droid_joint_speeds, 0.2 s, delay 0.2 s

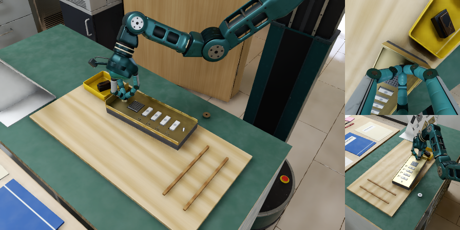R joints 45 42 74 29 -87 137, 505 -349 921, 0 0 -100, -100 -8 0, 3, tips 0 -10 151, 9 5 151, -8 5 151. Torso joints 666. Base. Camera 1028 234 1591, -58 -42 -70, -62 79 4

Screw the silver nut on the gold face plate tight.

[0.22, 0.36, -0.33, 1.18, -0.86, -1.82, 0.95, 0.000, 0.000, 0.000, 0.001, 0.003, 0.006, 0.000, 0.000, 0.000, 0.001, 0.000, 0.000, 0.00]
